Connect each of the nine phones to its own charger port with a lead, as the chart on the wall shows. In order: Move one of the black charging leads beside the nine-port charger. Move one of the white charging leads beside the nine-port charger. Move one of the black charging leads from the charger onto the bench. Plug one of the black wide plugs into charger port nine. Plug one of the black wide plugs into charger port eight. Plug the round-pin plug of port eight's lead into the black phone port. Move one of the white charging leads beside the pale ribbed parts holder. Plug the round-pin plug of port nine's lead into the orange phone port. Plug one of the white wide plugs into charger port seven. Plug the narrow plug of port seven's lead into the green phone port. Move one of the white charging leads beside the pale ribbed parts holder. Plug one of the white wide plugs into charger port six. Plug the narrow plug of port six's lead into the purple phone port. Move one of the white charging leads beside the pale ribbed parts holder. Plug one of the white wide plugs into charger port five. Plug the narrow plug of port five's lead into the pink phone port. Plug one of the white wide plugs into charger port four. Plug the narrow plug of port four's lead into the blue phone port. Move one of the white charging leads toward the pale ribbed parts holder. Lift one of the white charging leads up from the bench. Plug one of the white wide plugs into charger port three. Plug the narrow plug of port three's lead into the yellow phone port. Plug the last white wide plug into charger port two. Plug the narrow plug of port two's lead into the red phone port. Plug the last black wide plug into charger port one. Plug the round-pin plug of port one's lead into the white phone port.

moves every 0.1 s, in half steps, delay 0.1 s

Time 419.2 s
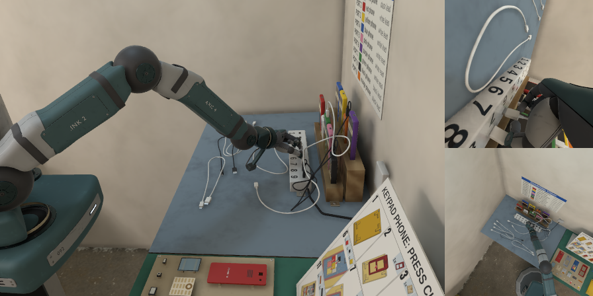C528 R554638492586549489513500599011t517528607i518563609m507545563e454547434

Rt500502499i500501499m500499503
Rt500503499m500499506
Rt501503500
Rm499500506
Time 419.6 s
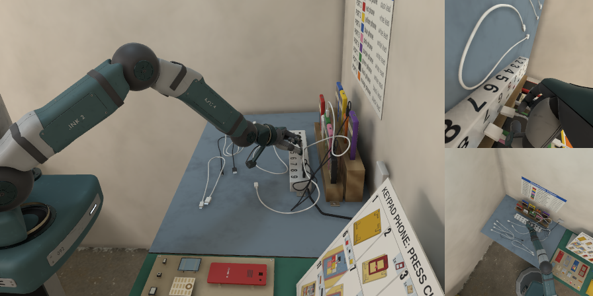C528 R554636492586549489513500599010t516529606i518564608m507544566e454546434

Rt501501500m499500506
Rt501504500i501495500
R502500501m500500503
R501500503t500504500i500494500
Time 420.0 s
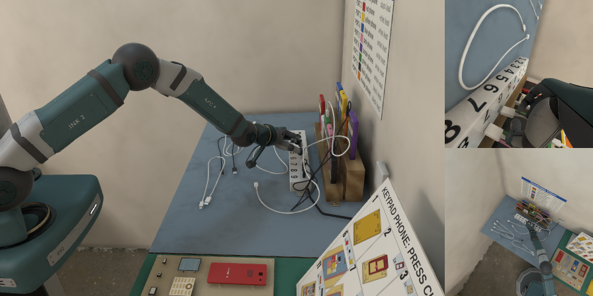C528 R554636492586549489513500599007t517531607i518563608m506544573e454546434

R501500503i500494500
Ri500494500
Rt500502499i501494499
Rt500498499i500497499
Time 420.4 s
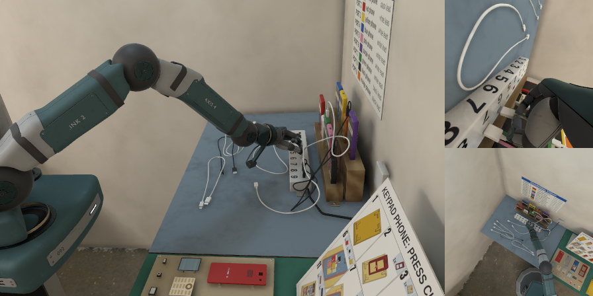C528 R554636492586549489513500599000t517535607i518556609m506544574e454546434

R501500498t501506496i502493495m500500499
R501502498t502514492i503487491m500500497
R500504496t503520489i504483488
R500506496499500502500m500500497
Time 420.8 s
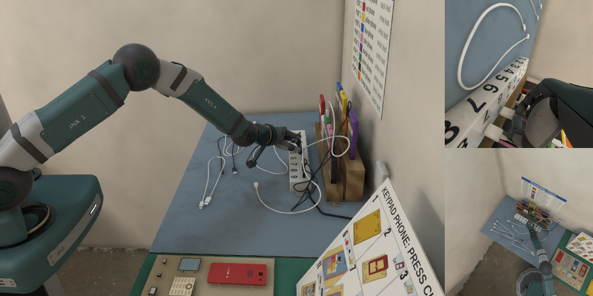C528 R554636492586549489513500599000t518536605i520552606m506544573e454546434

R500510496m500500497
R502514496i504484489m500500497
R500520496i504483489m500500497
R500526494t503517489m500500497
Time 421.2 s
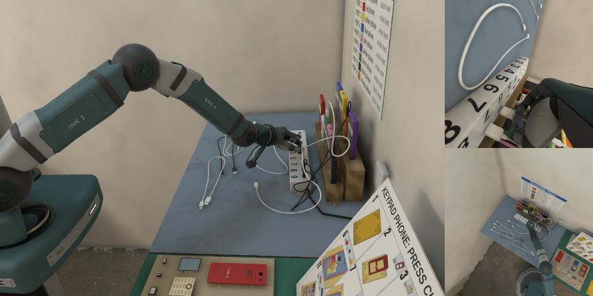C528 R554636492586549489513500599000t517537605i519552607m506544569e454546434

R500530494
R502530494t503518489i504482488m500500497
R499526493497500501500
hold
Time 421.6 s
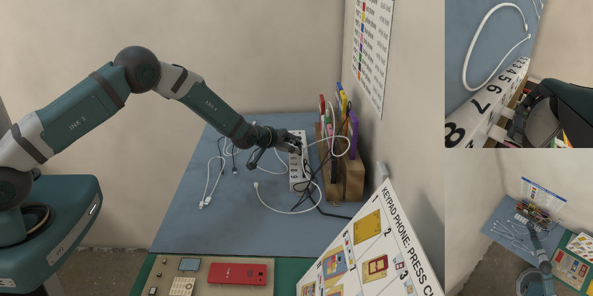C528 R554637492586549489513499599000t517538606i519552607m506544566e454548434

R500526494m500501498
hold
R500524494
R499510497t502513492i503487491m500500502
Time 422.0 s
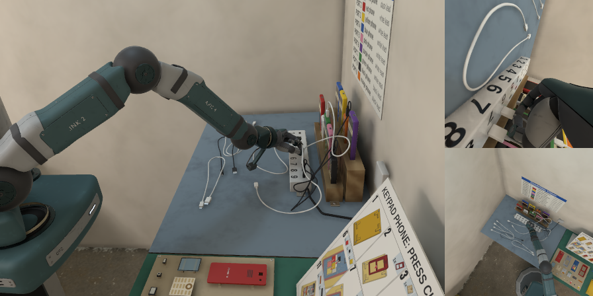C528 R554637492587549489513499599000t517538606i519553608m506545563e454548434

R500498500t501503498i501499497m500499507
R500494500t500496501i499507500m500499506
R497494501500500500500t500495501i499509500m500499508
R481490503501498498500t500494501i498509501
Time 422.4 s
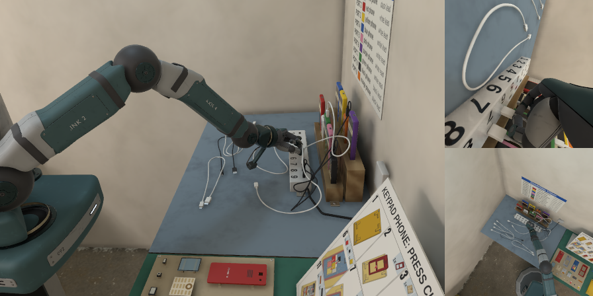C528 R554637492586550488513501599000t518538605i519554607m506544568e454547434

R464486504500496500500t500495501i499503501
R446480506500494500500t500499500m500500502
R436478504503496503500i500499500
R437488491511504515500
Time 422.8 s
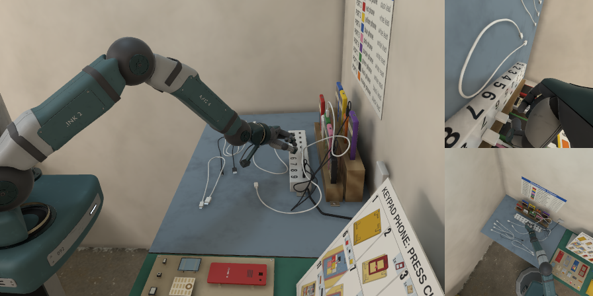C528 R548634493586550491511500599005t518532607i518562608m506543573e451541434

R443498476519514532500t500501500
R452508463526526543500
R458514455530532549500
R462518450531538552500
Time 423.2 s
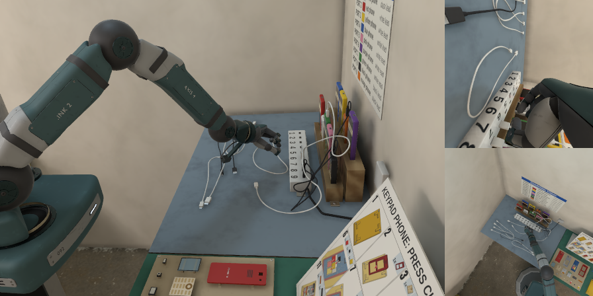C528 R535634489575566491520491598004t518533606i518561608m506543574e446532432

R464520451531540550500
R464518451530544549500
R464518451528546548500
R461518452527546546500
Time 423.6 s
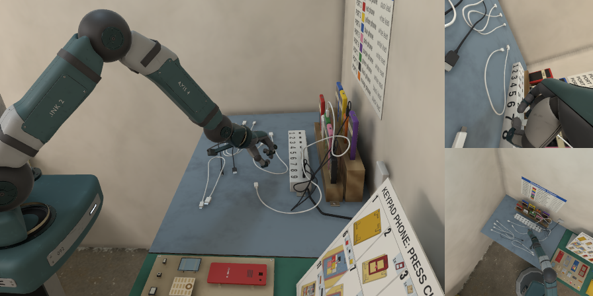C528 R526639479545589491551483584004t518533607i518561608m506543574e444527427

R463518452526548543500
R465518453524548540500
R466516456522548537500
R472514463518540531500
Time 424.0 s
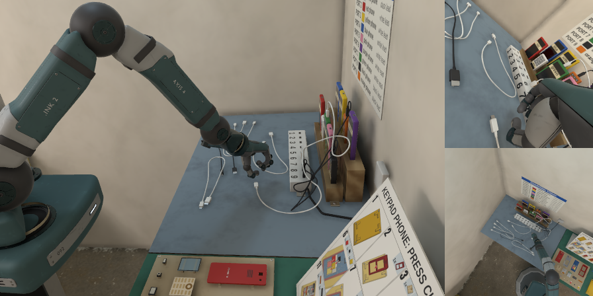C528 R517643470513599499580490559004t518533607i518561608m506543574e443524423

R479510472512532522500
R489506485507518514500
hold
hold
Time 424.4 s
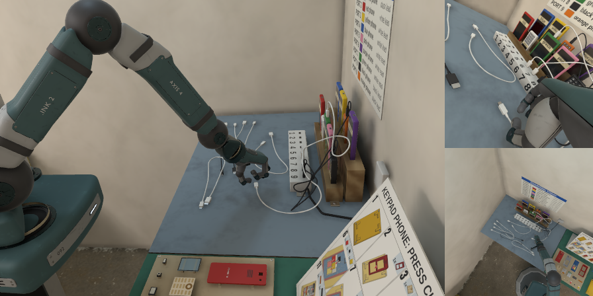C528 R512645465497600508592500538004t518533607i518561608m506543574e442522421

hold
R506514507t500493502i499506500
R509528515500498500500
R509532515t500494501
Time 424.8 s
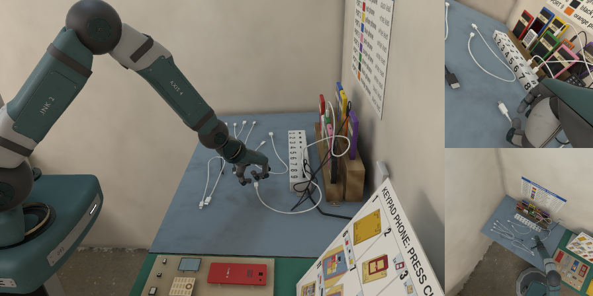C528 R512646465497600508593500538005t517532607i518562608m506543574e443523421

R507526509t500498499
R502522505t500499498
R501520503
R499518502
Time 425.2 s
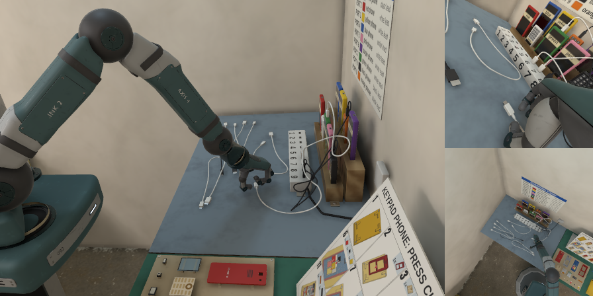C528 R513652467496600508592500539013t518527607i517567608m506543574e446528424

R500516500
R500510500
hold
hold
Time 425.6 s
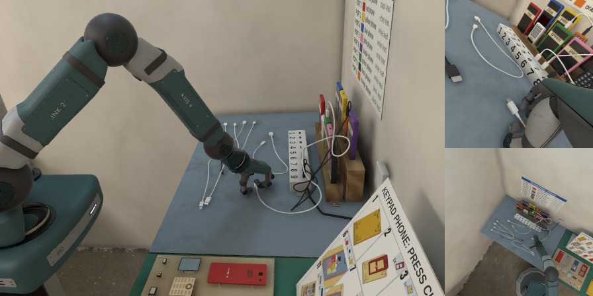C528 R514655468497600508592500539014t518526606i517567607m506543574e448529425

Rt500505500i500495500
hold
hold
Ri500495500
Rt500502501
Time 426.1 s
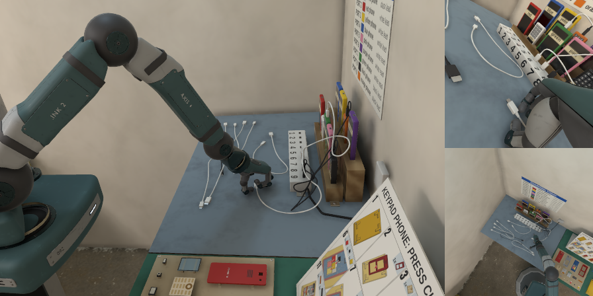C528 R514655468497600508592500539007t518530606i518562607m506543574e448530425

Rt500498501i501496501
Rt500497500i501496500
Ri501495500
Ri500495500
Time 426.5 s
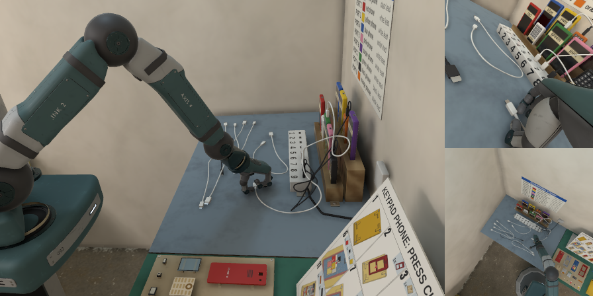C528 R514655468497600508592500539005t518530606i519557607m506543574e448530424

Ri500496501
hold
Rt500502500i500499500m500500499
Rt500505499i500497498m500500497
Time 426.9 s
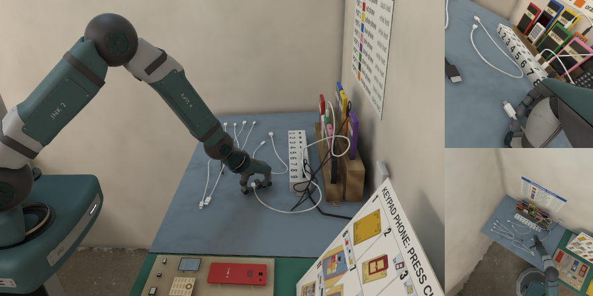C528 R514655468497600509592500539004t518529606i519553608m506543574e448530425

Rt501507498i501496497
Ri501496498m500500497
Rt501504499i501496499m500500497
Rt500501500i500498500m500500497
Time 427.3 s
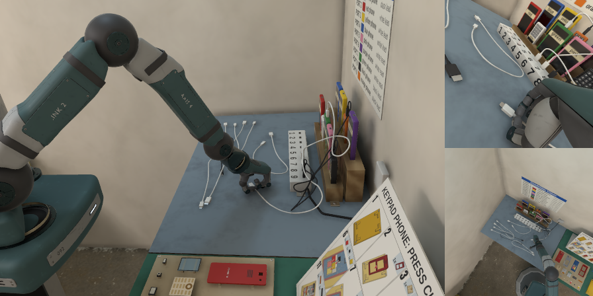C528 R514655468496600508592500539000t518535605i520550606m507543571e448530425

Rt500502500m500500497
R500498500t500502500i500497499m500500497
R500490500t500503499i501496499
R500482500t500503499m500501498
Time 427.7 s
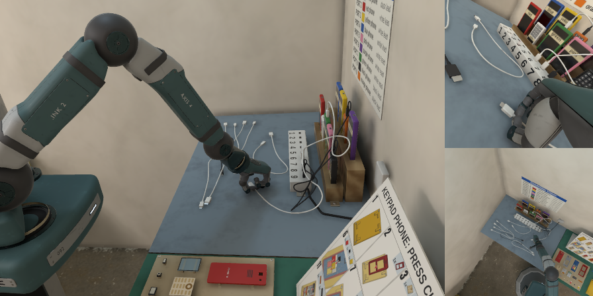C528 R513655468496600508592500539000t518535606i520550607m507543567e448530425

R500474500t500503499m500501498
R501466498i500497498m500501499
R501458498m500500501
R500462500t500503499
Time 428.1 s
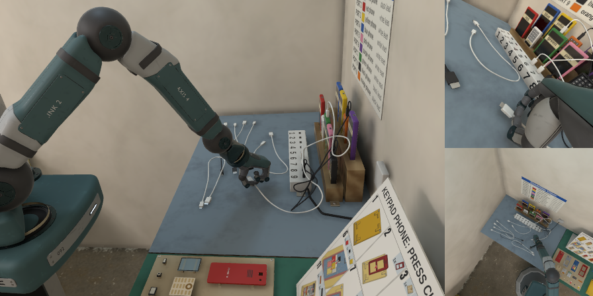C528 R514649467497600508592500539000t518535606i520549607m507544565e446526423

hold
hold
hold
hold
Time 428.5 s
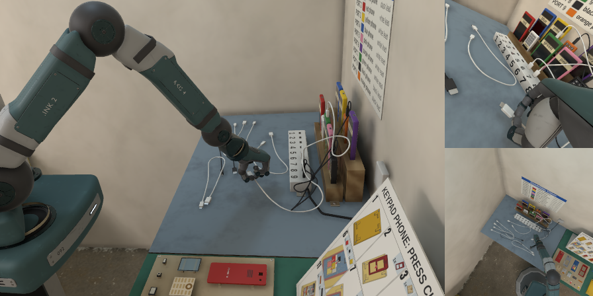C528 R514645468496600508592500539000t518535606i520549607m507544566e443524422

R509480499498494495500t500505498i500495497m500500501
R522460498494488489500t500508496i501492495m500500499
R535452499491482481500t501509496m500501498
R544454499488478478500i502491494
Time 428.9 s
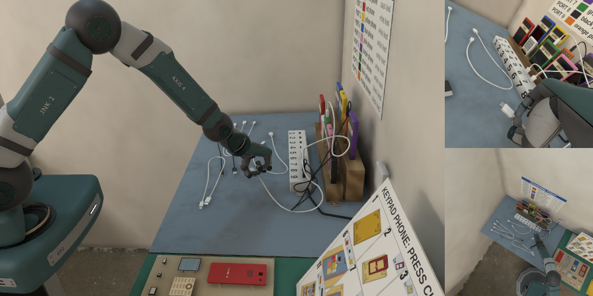C528 R517640467501600505590496544000t518536606i520549607m507544566e442522421

R548458500486476475500t501510495m500501498
R546458499485474474500m500500498
R544458499484474472500t501512494i502489492
R544458499484476472500t502514493i503488491
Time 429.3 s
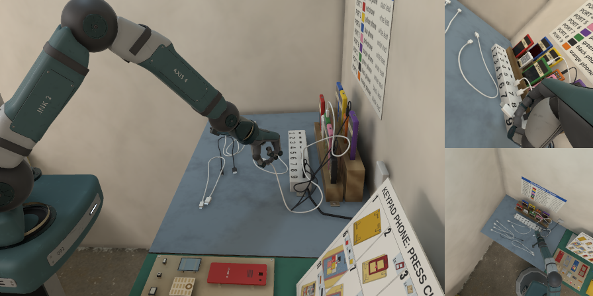C528 R527631467519598497579487560000t518536606i520549608m507545563e441521419

R545458501484478472500t502515492i503487490
R543458500483478473500i503486489
R540458502481478473500t502516491
R539458501481478473500i504485488m500500501
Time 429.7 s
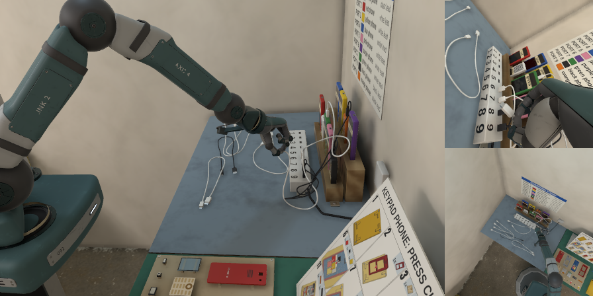C528 R536622467539592490565481574000t518536606i519549608m507545563e441520418

R539460501480480470500t502517490
R537460500480480470500i504484487
R536460502479482472500t502518489
R536460502479482472500t502517490
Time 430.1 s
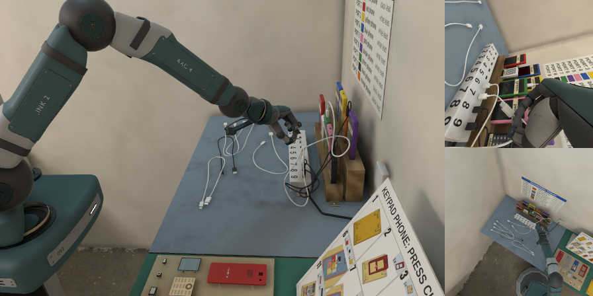C528 R545614467558580484549481585000t518536607i519549608m507545564e441520418

R534462501479484472500t502515491i503486489m500500499
R534462501477484471500t502517490i504484488
R533462503477484471500i504485488
R532464502477486471500t502514492i503487490
